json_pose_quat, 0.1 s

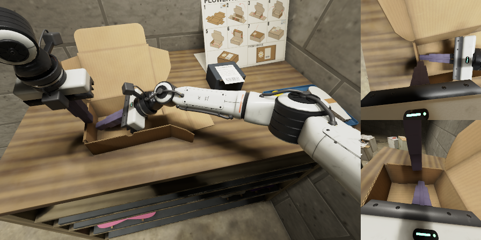R 492 238 839, 0 88 -48, 100 4 8, 0. L 466 245 908, 23 4 -97, 16 -99 0, 0. Base. Head -3 50. Camera 143 -6 1264, 64 -3 -76, -5 -100 0
{"right": {"position": [0.492, 0.238, 0.839], "rotation": [0.342, -0.582, -0.634, -0.376], "gripper": 0.000}, "left": {"position": [0.466, 0.245, 0.908], "rotation": [0.012, -0.989, -0.081, -0.120], "gripper": 0.000}, "base": [0.000, 0.000, 0.000], "head": [-0.053, 0.873]}

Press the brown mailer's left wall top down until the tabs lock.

{"right": {"position": [0.491, 0.239, 0.830], "rotation": [0.341, -0.585, -0.637, -0.368]}, "left": {"position": [0.466, 0.246, 0.887], "rotation": [0.008, -0.990, -0.082, -0.112]}, "head": [-0.051, 0.872]}
